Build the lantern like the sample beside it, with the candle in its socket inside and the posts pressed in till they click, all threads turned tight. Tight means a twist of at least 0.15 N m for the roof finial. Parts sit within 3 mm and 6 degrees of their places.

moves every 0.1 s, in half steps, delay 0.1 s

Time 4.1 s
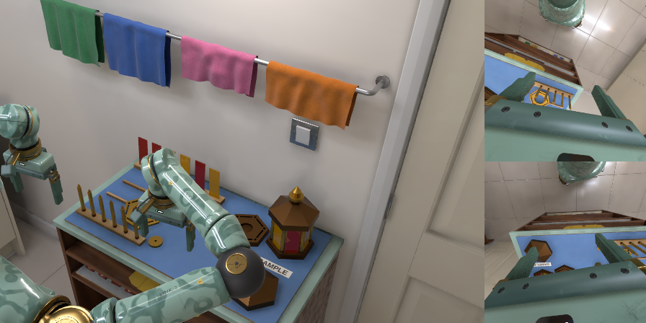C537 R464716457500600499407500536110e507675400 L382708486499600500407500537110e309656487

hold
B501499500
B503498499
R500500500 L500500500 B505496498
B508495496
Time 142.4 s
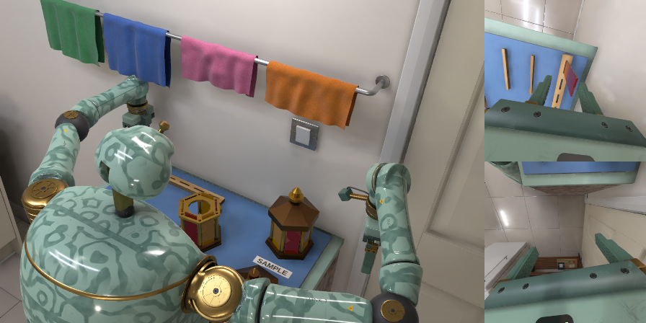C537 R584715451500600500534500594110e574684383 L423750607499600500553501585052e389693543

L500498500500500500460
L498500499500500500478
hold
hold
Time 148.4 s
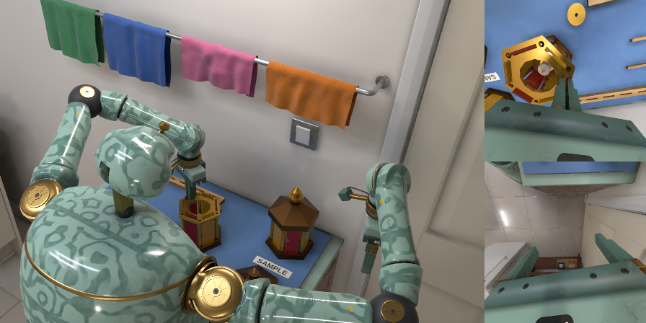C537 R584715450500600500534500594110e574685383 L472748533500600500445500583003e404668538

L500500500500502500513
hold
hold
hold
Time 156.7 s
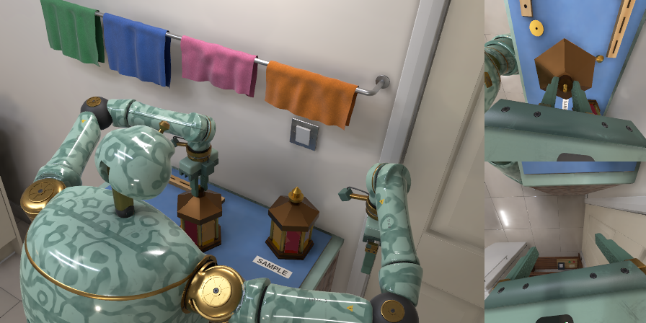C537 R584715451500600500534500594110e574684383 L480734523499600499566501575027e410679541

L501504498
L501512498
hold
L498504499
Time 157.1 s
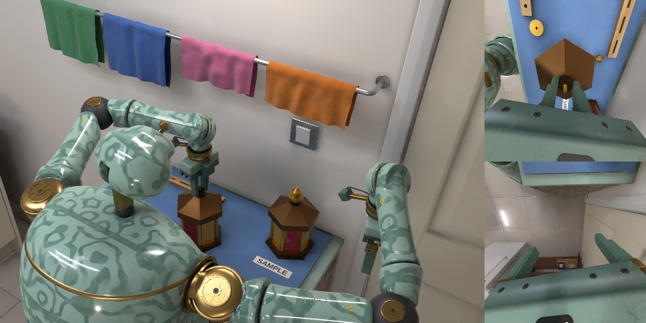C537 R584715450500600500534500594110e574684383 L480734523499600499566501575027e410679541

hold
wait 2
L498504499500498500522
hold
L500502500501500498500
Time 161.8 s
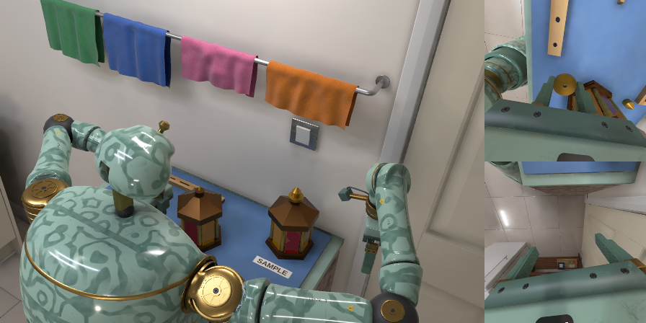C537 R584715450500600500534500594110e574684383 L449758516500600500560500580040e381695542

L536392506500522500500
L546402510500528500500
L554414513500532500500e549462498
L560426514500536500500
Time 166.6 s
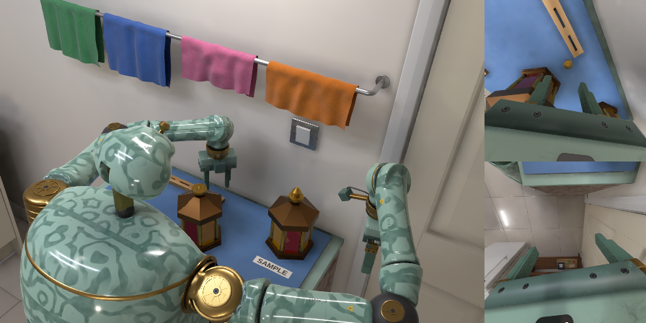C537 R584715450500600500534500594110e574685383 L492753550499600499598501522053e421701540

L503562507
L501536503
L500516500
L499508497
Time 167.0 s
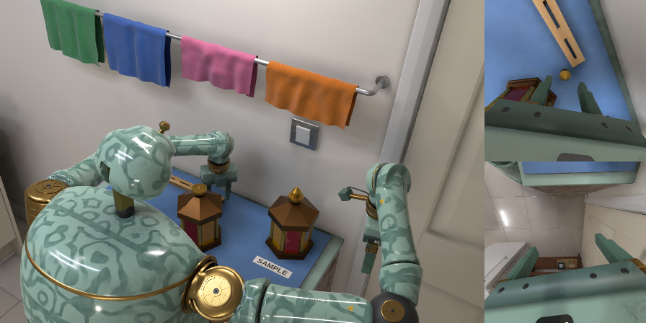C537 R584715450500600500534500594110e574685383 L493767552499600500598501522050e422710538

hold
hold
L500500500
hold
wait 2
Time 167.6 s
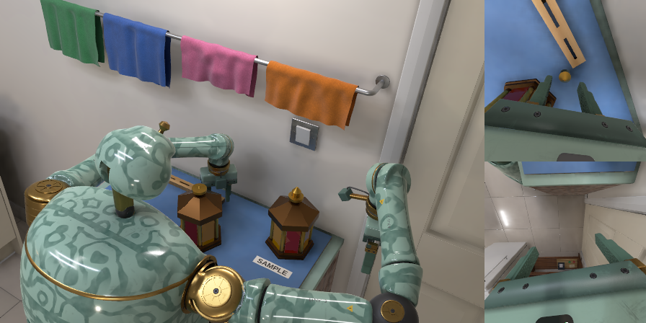C537 R584715450500600500534500594110e574685383 L493768552500600500598500522050e422711538

L498516499
L498534499
L498544499
L500540500
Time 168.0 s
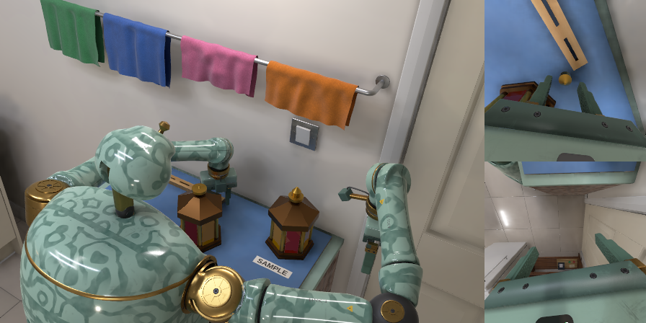C537 R584715450500600500534500594110e574685383 L493773552500600500598500522050e422713538

L500526500
L500512500
hold
L498500499
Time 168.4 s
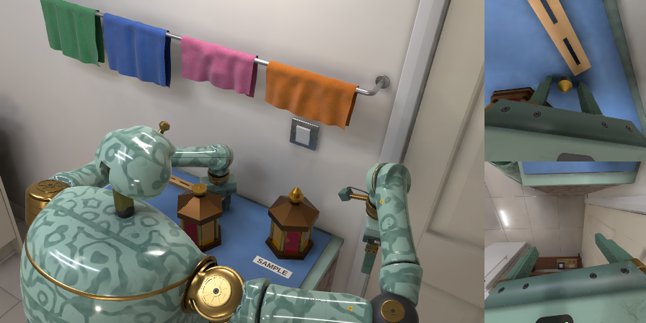C537 R584715450500600500534500594110e574685383 L493778552500600500598500522050e422716537

L499498497500500500472
hold
hold
hold
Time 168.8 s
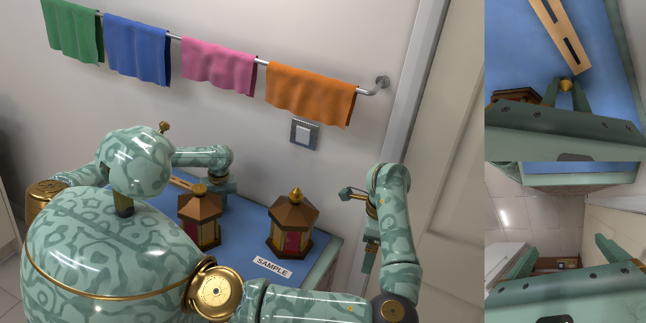C537 R584715450500600500534500594110e574685383 L493778552500600500598500522026e422716537

hold
L500488500500500500494
L498472499
L498442499500498500500
L498416496500496500500
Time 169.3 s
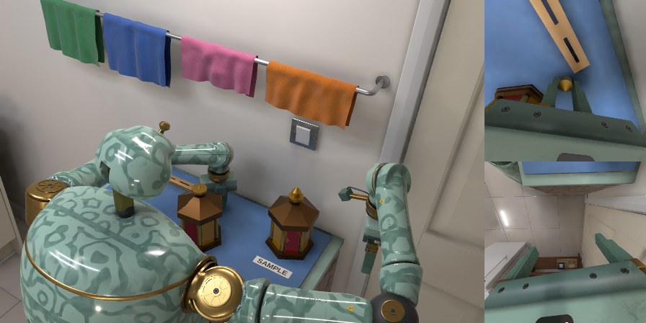C537 R584715450500600500534500594110e574685383 L493774552500600500598500522026e422715537

L495400490500490500500
L491398480499482502500
L488398474499474502500
L486402470499468502500
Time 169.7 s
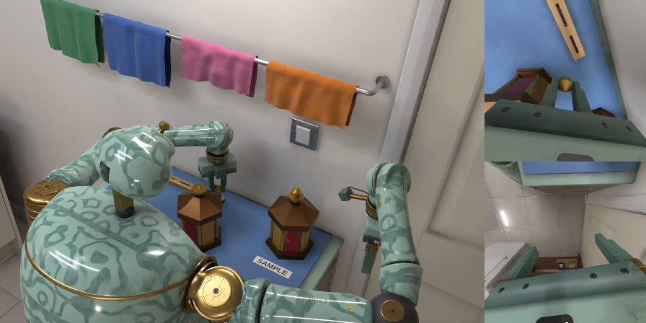C537 R584715450500600500534500594110e574685383 L492756550500600500596500529026e420703540

L484416469499466502500
L485430467497464501500
L484444466498464499500
L484450466500464500500
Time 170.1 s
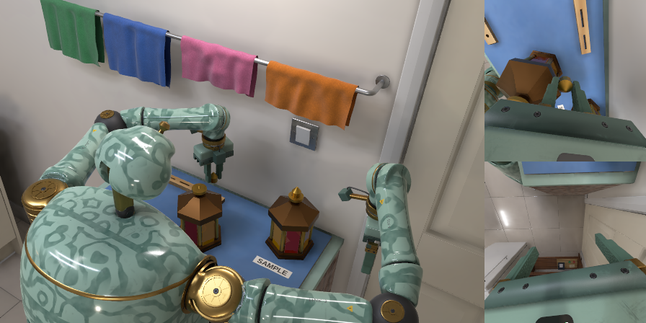C537 R584715450500600500534500594110e574685383 L489737543499600500584501554026e417689541

L484452466499464502500
L485456467499464502500
L485462467498464499500
L485470467498464499500
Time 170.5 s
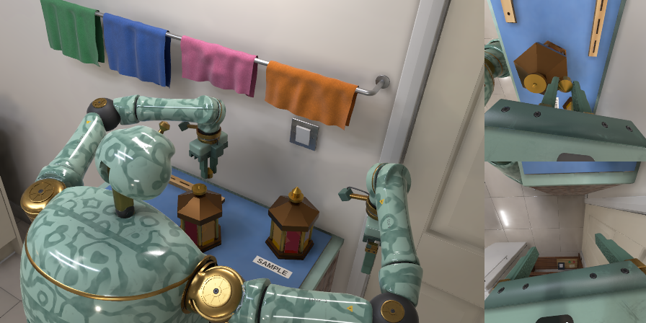C537 R584715450500600500534500594110e574685383 L486728537499600500569501572026e414679540

L485476467499466502500
L485480467499466502500
L485482467500464500500
L485484467500466500500
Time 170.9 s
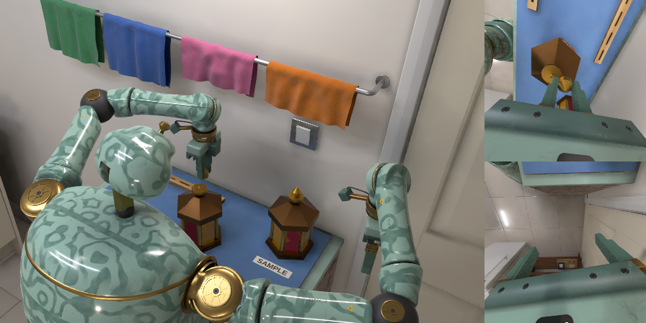C537 R584715450500600500534500594110e574685383 L483722529499600500545501589026e411671538

L484490469500468500500
L487498473500472500500
L492508483500482500500
L497516493
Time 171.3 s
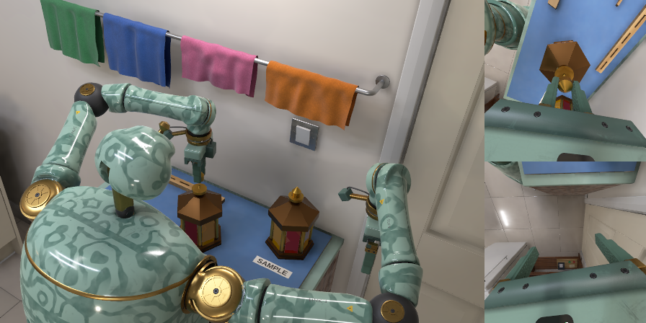C537 R584715450500600500534500594110e574685383 L480721523499600500524500597026e409666537

L500514500
L500508500
L500502500
hold
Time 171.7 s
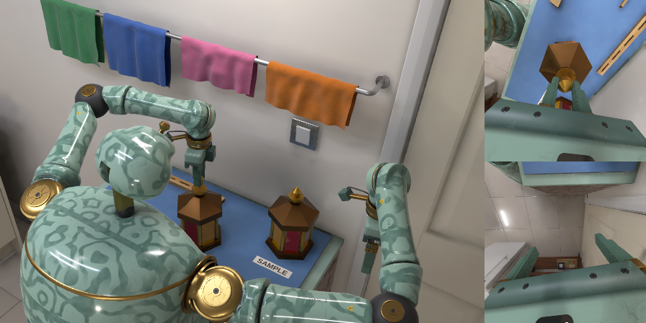C537 R584715450500600500534500594110e574685383 L480724523499600500523500597026e409667537

hold
hold
L498500499
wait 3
L500506500
L500512500
L500520500
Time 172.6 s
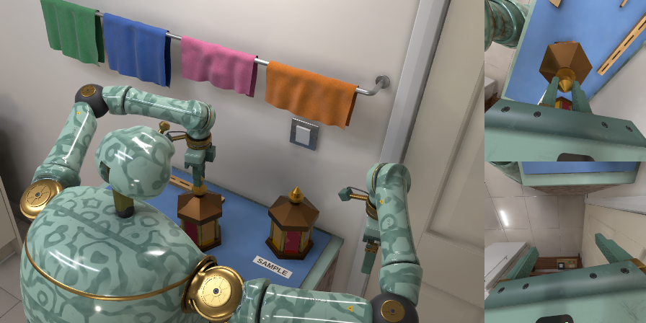C537 R584715450500600500534500594110e574685383 L480724523499600500523500597026e409668537

L498522499
L498514499
hold
hold
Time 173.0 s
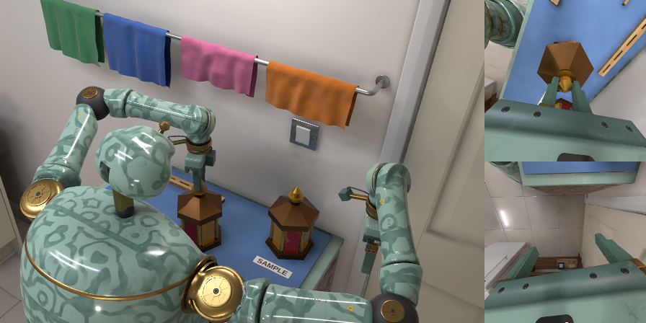C537 R584715450500600500534500594110e574685383 L480728523499600500524500597026e409670538

L498506499499542502500
L498506499499586502500
L498506499499604502500
L498506499500604500500
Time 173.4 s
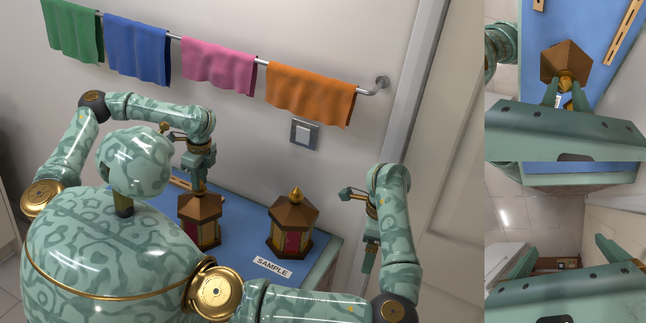C537 R584715450500600500534500594110e574685383 L480728523499600500559501581026e409673539

L498506499499606502500
L498506499499606502500
L498506499499606502500
L498506499499606502500e510552506
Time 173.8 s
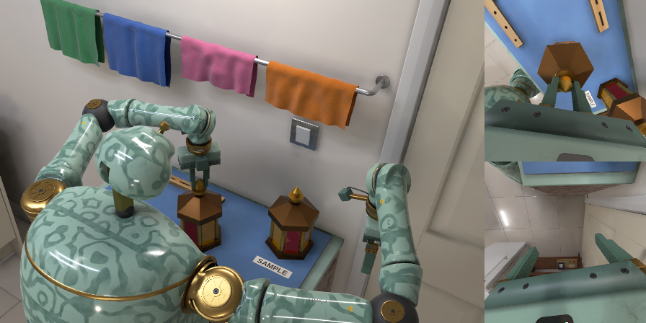C537 R584715450500600500534500594110e574685383 L480728523499600500598501518026e411681541

L498506499499606502500
L500506500499606502500
L500506500499606502500
L500506500500606500500e504528500
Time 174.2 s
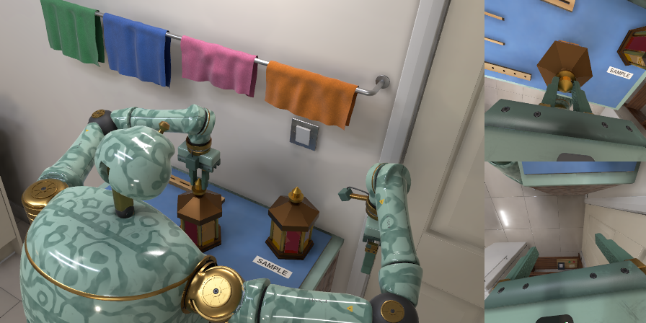C537 R584715450500600500534500594110e574685383 L480728523499600500583501445026e413690542

L500506500500606500500e499516502
L500506500499606502500e500510500
L500506500499606502500e500506500
L500506500500604500500e497504501
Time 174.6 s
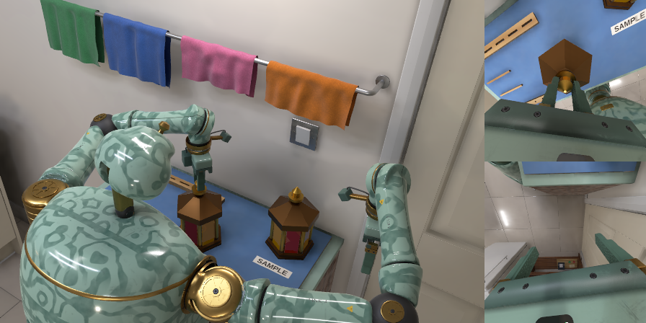C537 R584715450500600500534500594110e574685383 L480728523499600501521501402026e413693542

L500506500500604500500e499506502
L500506500499598502500
L500506500499564502500
L500506500500526500500
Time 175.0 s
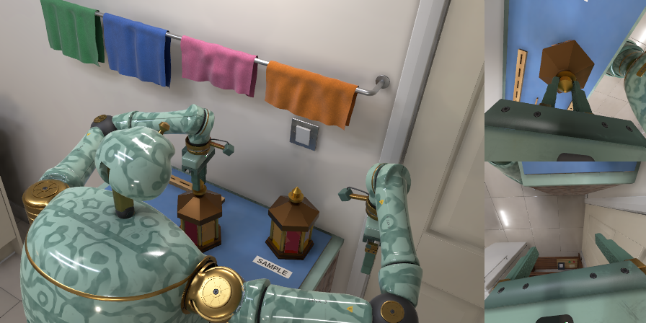C537 R584715450500600500534500594110e574685383 L480728523499600501453500412026e414694542

hold
hold
L500506500500500500512
hold
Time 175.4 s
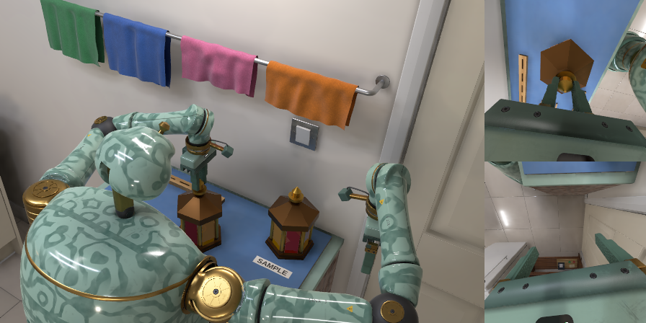C537 R584715450500600500534500594110e574685383 L480728523500600501449500414026e414695542

hold
hold
L498498499500494500500
L498498499500458500500
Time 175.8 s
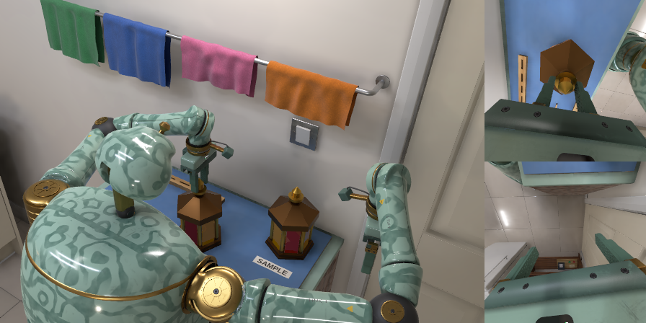C537 R584715450500600500534500594110e574685383 L480729523500600500449500414038e414696542

L498498499500420500500
L498498499500400500500
L500498500500396500500
L500498500501396498500
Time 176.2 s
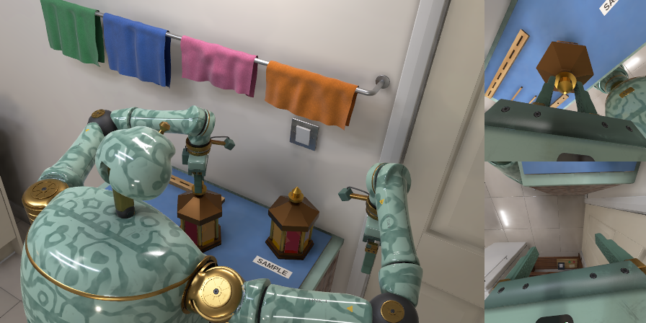C537 R584715450500600500534500594110e574685383 L480729523499600500504500400038e412690542

L498498499501398498500
L498498499500398500500
L498498499500396500500
L500498500500396500500
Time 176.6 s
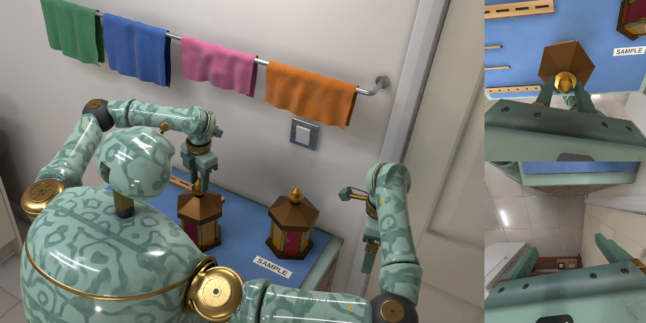C537 R584715450500600500534500594110e574685383 L480728523499600500572501431038e410681541

L500498500501398498500
L499498497501398498500
L499498497500398500500
L499498497500398500500
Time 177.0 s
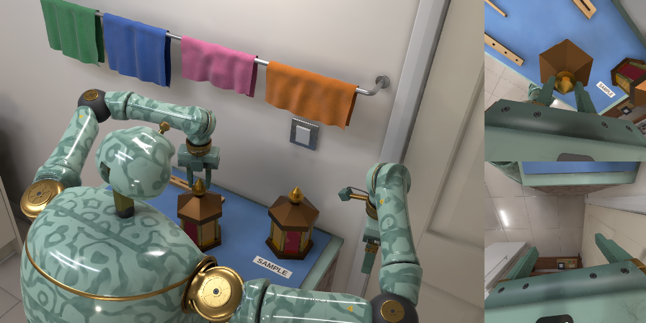C537 R584715450500600500534500594110e574685383 L480728523499600500600501499038e409672539

L500498500500396500500
L498498499500396500500
L498496499500398500500
L499496497500398500500
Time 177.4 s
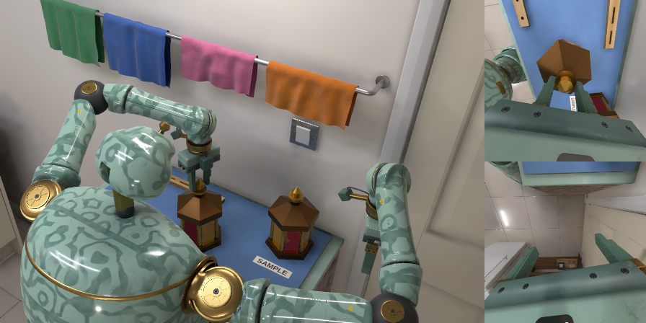C537 R584715450500600500534500594110e574685383 L480728523499600500573501569038e409663535

L501498498501396498500e503458476
L500498500501396498500
L500498500498398499500
L500498500498398499500e505474482
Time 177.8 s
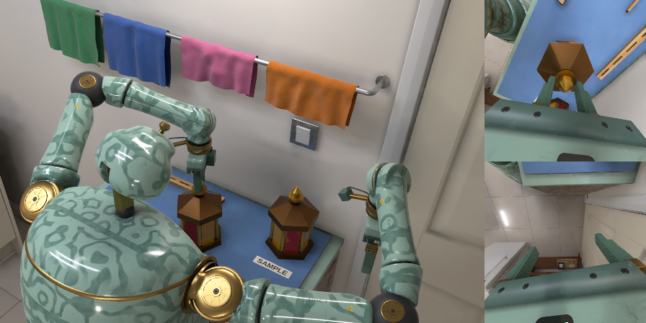C537 R584715450500600500534500594110e574685383 L480728523499600500505500600038e410655530

L500498500500398500500e501488491
L498498499500398500500e501498498
L498500499500404500500e500500500
L498498499500438500500
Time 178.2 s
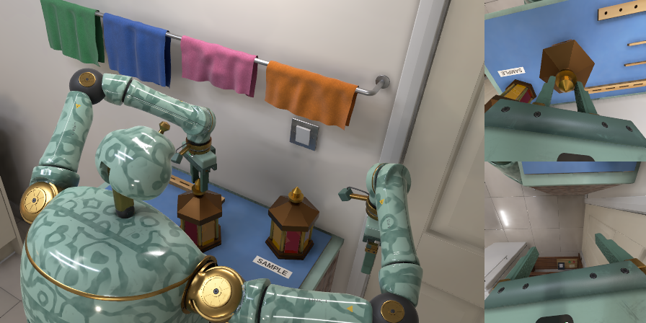C537 R584715450500600500534500594110e574685383 L480728523500600499436500577038e410651528

hold
hold
L500500500500500500484
hold
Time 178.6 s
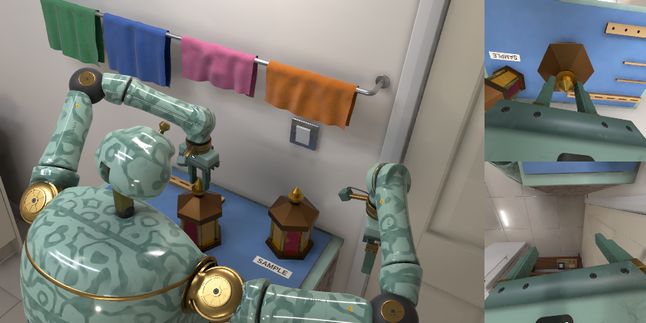C537 R584715450500600500534500594110e574685383 L480728523500600500423500563038e410651527

hold
hold
hold
L498500499500500500495
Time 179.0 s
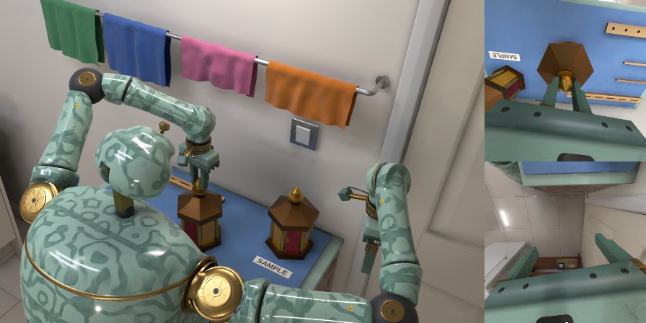C537 R584715450500600500534500594110e574685383 L480728523500600500423500563026e411651527

hold
hold
L498500499500544500500
L498500499500586500500
L500500500500602500500
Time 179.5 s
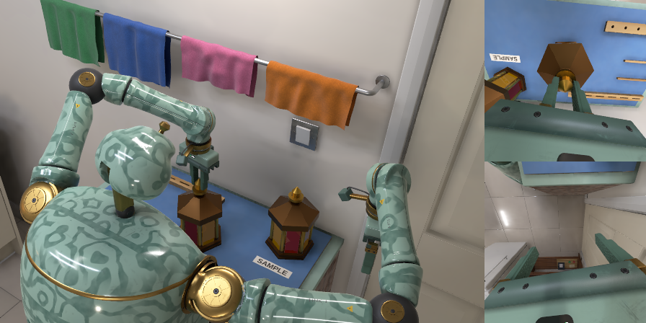C537 R584715450500600500534500594110e574685383 L480728523500600500430500572026e410652529

L500500500500602500500
L499500497500604500500
L499500497500604500500
L498500499500604500500
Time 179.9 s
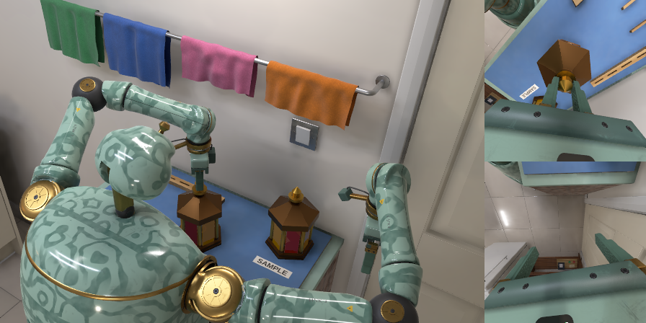C537 R584715450500600500534500594110e574685383 L480728523499600499499501600026e409661534

L500500500500602500500
L500500500500602500500
L500500500500604500500
L500500500500604500500
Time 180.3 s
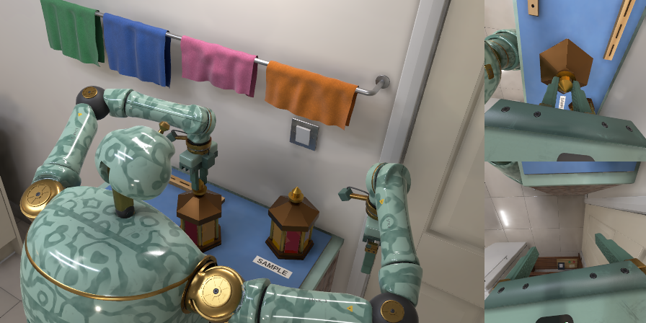C537 R584715450500600500534500594110e574685383 L480728523499600500568501573026e409670538

L501500498500602500500
L499500497500602500500
L498502499500604500500
L498502499500604500500
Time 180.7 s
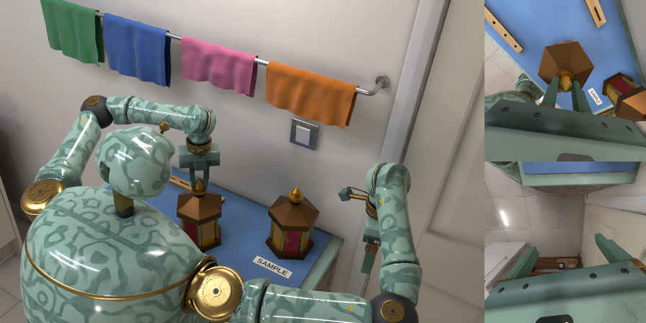C537 R584715450500600500534500594110e574685383 L480728523499600500600501507026e410679540

L500502500500604500500
L501502498499602502500
L501502498499602502500
L500502500500604500500
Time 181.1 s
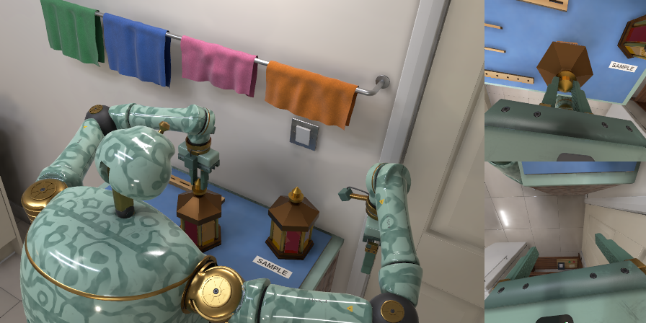C537 R584715450500600500534500594110e574685383 L480728523499600500577501436026e412687542

L500502500500604500500
L500502500500604500500e504520500
L501502498500602500500e500502500
L501502498500602500500e497498501
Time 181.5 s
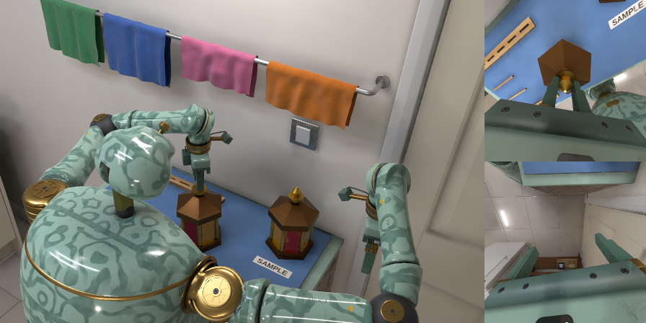C537 R584715450500600500534500594110e574685383 L480728523499600500511500401026e413693542

L499502497500596500500
L501502498500562500500e503508499
hold
hold
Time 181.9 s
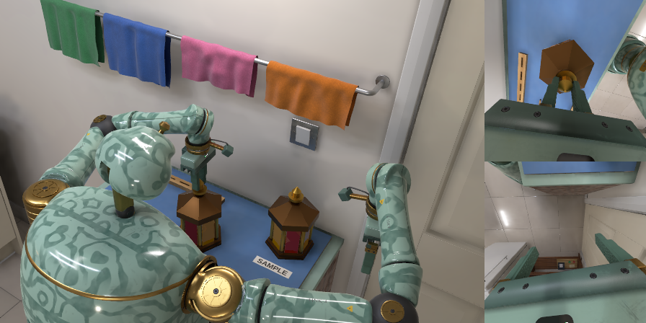C537 R584715451500600500534500594110e574685383 L480728523500600500450500414026e413694542

L500502500500500500500
hold
hold
L501502498500498500513
